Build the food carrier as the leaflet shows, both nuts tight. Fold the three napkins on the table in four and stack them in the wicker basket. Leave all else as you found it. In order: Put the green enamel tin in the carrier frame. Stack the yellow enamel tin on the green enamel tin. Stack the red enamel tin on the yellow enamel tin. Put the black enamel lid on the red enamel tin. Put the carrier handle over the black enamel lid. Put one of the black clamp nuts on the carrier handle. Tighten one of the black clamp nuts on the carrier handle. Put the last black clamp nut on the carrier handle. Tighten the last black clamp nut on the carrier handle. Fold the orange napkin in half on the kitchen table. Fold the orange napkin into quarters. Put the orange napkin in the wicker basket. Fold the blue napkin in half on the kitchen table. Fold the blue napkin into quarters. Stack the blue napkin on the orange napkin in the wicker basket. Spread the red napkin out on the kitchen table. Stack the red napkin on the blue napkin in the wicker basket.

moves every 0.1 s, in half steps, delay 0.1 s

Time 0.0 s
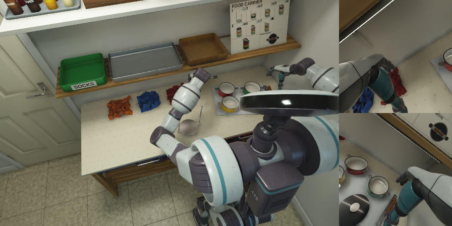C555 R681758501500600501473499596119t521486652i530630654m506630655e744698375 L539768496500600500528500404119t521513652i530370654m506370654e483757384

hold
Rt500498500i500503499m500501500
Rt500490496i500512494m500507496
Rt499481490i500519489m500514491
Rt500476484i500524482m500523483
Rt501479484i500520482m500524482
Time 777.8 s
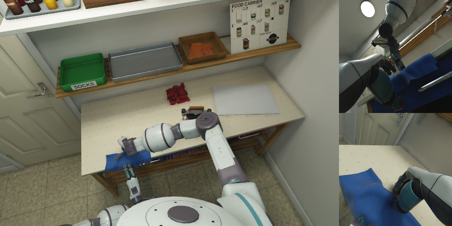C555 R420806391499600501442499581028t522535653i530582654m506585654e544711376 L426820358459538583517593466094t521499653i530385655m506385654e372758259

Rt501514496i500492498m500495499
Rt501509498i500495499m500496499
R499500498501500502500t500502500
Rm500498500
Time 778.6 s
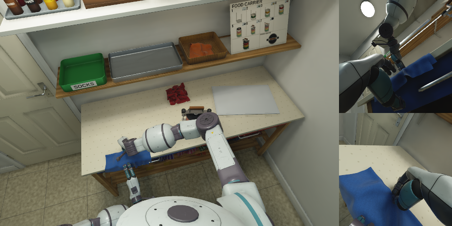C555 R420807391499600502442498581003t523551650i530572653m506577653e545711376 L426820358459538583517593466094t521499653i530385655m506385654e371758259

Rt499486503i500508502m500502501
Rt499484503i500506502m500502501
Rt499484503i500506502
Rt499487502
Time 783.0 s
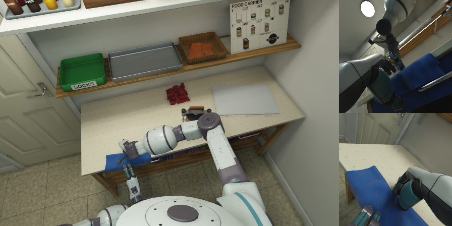C555 R422807386500600501442499581000t523554647i530571651m506577652e547712376 L426820358459538583517593466094t521499653i530385655m506385654e372758259

Rt500499502i500497500m500499501
Rt500496502i500500501
Rt499494503i500502502m500500502
Rt499494503
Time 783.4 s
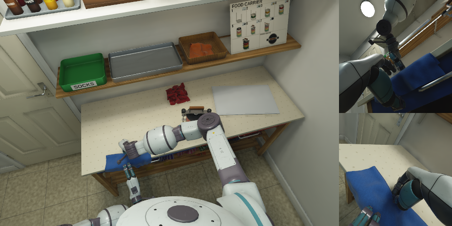C555 R422807386499600501442499581000t523554648i530570651m506575652e546712375 L426820358459538583517593466094t521499653i530385655m506385654e372758259

Rt499493503i500503502m500501501
hold
Rt499495502m500500501
Ri500502501
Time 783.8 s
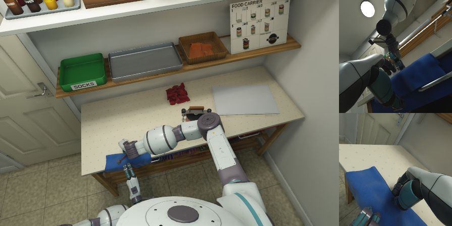C555 R422806386499600501442499581006t522548651i530572653m506575654e546712375 L426820358459538583517593466094t521499653i530385655m506385654e372758259

Rt499493502i500504501m500500501
Rt499488502i500507501m500504500
Rt499487502i500508501m500505500
Rt499486502i500507501m500504500
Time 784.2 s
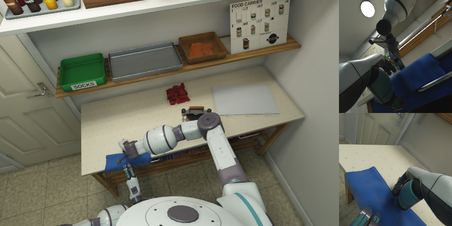C555 R422806386499600501442499581008t522546652i530574654m506575655e546712376 L426820358459538583517593466094t521499653i530385655m506385654e372758259

Rt500488501i500505500m500501500
Rt500490501
hold
Rt500495501i500502500
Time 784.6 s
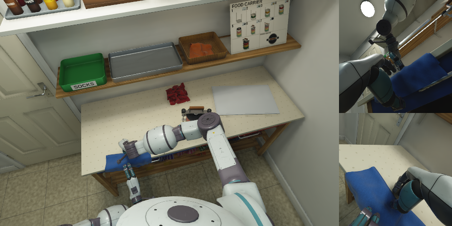C555 R422806386499600501442499581024t521536653i530580655m506580655e546712376 L426820358459538583517593466094t521499653i530385655m506385654e372758259

Rt501503500i500498500m500499500
Rt501509499i500494499m500497499
Rt502515497i500490498m500495498
hold
Rt500497501i500502501m500502501
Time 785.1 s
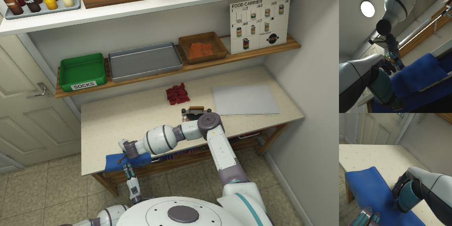C555 R422806386500600501442499581016t521540652i530576654m506577654e546712376 L426820358459538583517593466094t521499653i530385655m506385654e372758259

Rt499490503i500506502
Rt499487503i500507502
Rt499488502i500506501
Rt499489502i500504501
